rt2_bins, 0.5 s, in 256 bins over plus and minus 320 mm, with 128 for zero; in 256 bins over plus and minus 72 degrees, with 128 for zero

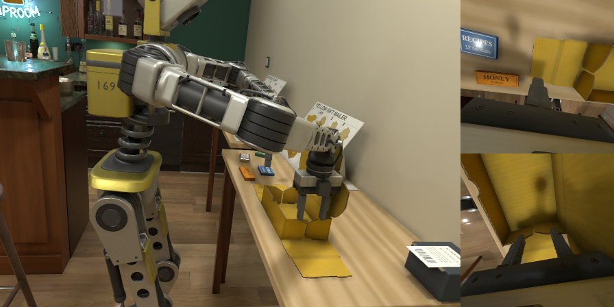R 485 -174 75, 3 0 -100, 99 14 3, 52. L 414 154 93, 2 -3 -100, 4 -100 3, 0. Base. Camera 200 -930 480, 7 95 -32, 99 -4 11

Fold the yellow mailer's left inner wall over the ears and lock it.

0 128 128 128 128 128 128 135 135 139 107 130 129 134 255 128 128 128
